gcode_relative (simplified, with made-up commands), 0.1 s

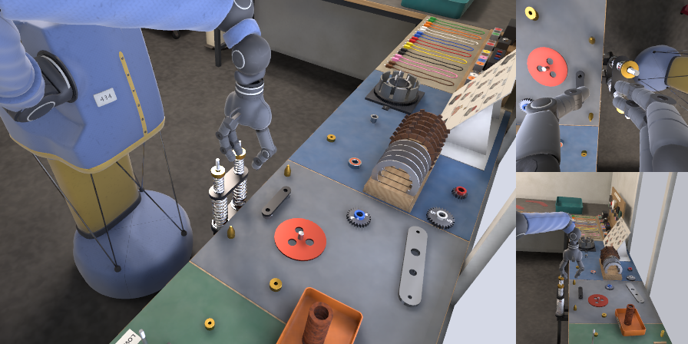R 695 -75 178, -2 -2 -100, -100 2 2, 41, tips 0 -33 177, 15 31 178, -15 31 178. Base. Camera 1088 -664 782, -38 63 -68, 84 54 3

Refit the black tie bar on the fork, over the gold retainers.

G91 G1 X13.8 Y9.6 Z-13.6 A0.0 B0.0 C0.0 S41.3
